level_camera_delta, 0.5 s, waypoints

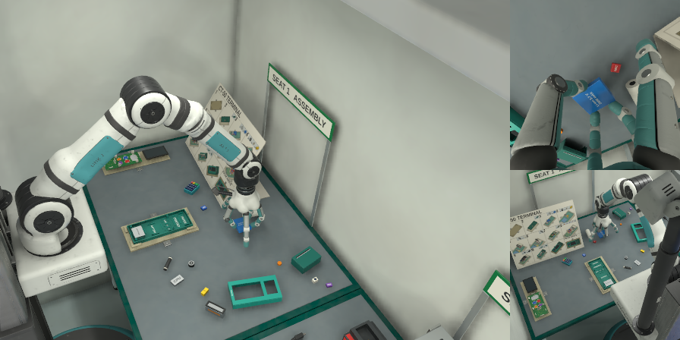R 42 1127 1077, 1 100 0, 91 -1 42, 48, tips 0 -32 147, 92 -30 144, 19 26 147, -19 26 146, -89 -29 145. Base. Camera 1182, 5 64 77, 100 -7 0

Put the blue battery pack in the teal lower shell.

R372494497499422501485t500507497i498501501m499494498r501495498l500500500 B500500500
